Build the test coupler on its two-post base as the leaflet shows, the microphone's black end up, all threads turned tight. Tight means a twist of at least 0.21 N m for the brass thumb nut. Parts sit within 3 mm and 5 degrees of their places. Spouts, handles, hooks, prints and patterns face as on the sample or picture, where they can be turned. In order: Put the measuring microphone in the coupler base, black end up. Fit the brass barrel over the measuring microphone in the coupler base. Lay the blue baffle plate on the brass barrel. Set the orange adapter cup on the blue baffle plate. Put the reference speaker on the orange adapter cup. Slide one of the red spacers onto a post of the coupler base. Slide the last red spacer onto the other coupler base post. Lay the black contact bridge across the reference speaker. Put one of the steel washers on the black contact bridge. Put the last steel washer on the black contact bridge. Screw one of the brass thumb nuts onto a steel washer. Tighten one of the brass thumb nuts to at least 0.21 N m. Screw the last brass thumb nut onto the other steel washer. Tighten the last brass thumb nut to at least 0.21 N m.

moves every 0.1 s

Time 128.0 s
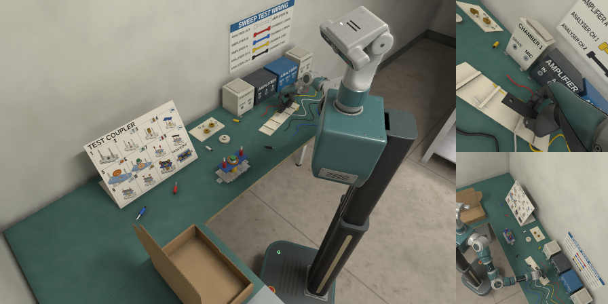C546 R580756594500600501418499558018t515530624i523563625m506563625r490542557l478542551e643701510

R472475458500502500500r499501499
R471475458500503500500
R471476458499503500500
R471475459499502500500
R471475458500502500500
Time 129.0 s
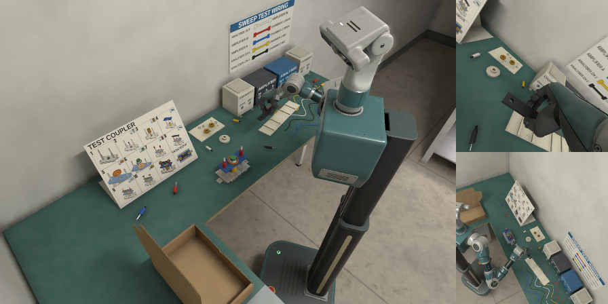C546 R549733549500600502424499565018t515530624i523563625m506563625r490542556l478542551e641708502

R469488454499503500500
R469490454499502500500
R468493454500502500500
R468496454500503500500
R468498454
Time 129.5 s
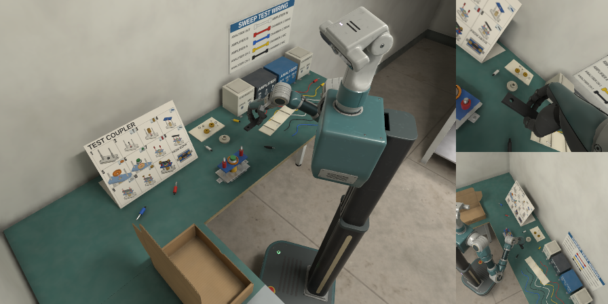C546 R533728525500600501428499569018t515530624i523563625m506563625r490542556l478542551e625716504

R468499453500502500500
R469501453500502500500
R469502453499502500500t501523492r500501500
R470504454499502500500
R471506456
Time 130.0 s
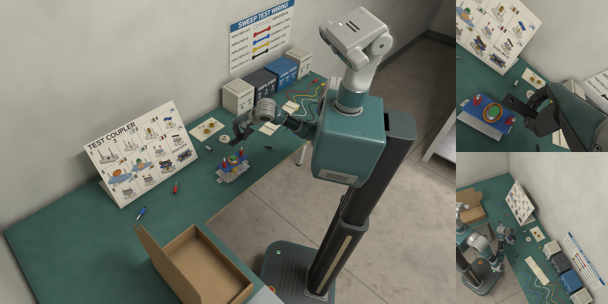C546 R516729501500600501431499572018t515530624i523563625m506563625r490543556l478542551e602725497

R477510464500501500500
R485514476
R493512487
R498506495
hold
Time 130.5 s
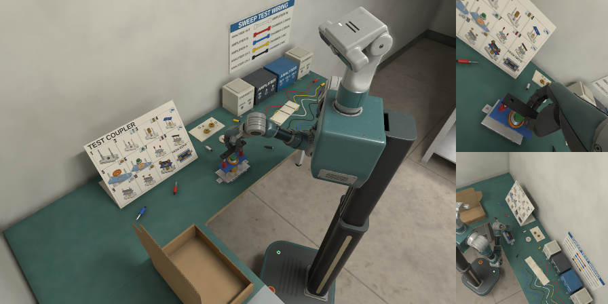C546 R508735490500600501431499573018t515530624i523563625m506563625r490543556l478542551e595728490

hold
hold
R501503498499500502500
R501506498499500503500
R501506499
